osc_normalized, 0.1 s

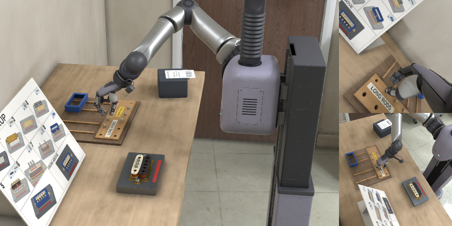R 504 -85 945, 1 0 -100, 100 -2 1, 15, tips 13 26 105, 20 52 106, 5 53 106, -9 34 56. Base. Camera 120 1548 1809, 9 -88 -46, -99 -11 1

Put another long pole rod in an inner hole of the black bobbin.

[0.005, -0.021, -0.073, 0.000, 0.000, 0.000, 0.64, 0.000, 0.000, 0.000, 0.000, 0.000, 0.000, 0.000, 0.000, 0.000, 0.000, 0.000, 0.000, 0.000, 0.000, 0.000]
